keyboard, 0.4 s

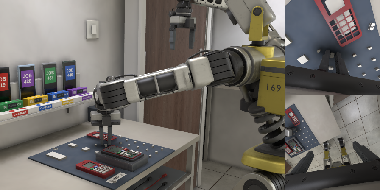R 169 74 1375, 0 100 0, 73 0 68, 110. L -135 442 1205, 0 100 0, 98 0 22, 17. Base. Camera 466, 0 20 98, 100 -2 0

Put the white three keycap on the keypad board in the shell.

L> a1 r10 s1 i1 e13 l2 z5
